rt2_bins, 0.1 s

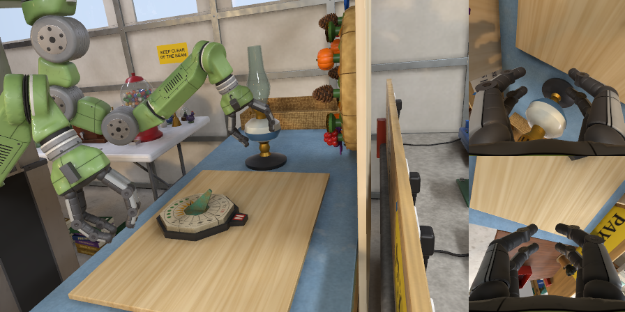R 492 -46 147, 39 14 -91, 64 67 38, 28, tips 18 -22 146, 18 22 146, -18 22 146, -18 -22 147. L 467 479 147, 34 25 -90, -78 -46 -42, 67, tips 18 42 147, 18 -42 146, -18 -42 146, -18 42 147. Base. Camera 999 -379 446, -55 76 -34, 83 55 -12

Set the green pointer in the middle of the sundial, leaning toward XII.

1 128 128 128 128 128 128 199 128 128 128 128 128 128 128 128 128 128 128 128 128 128 128 128 128 128 118 128 128 128 128 128 128 128 128 128 128 128 128 128 128 128
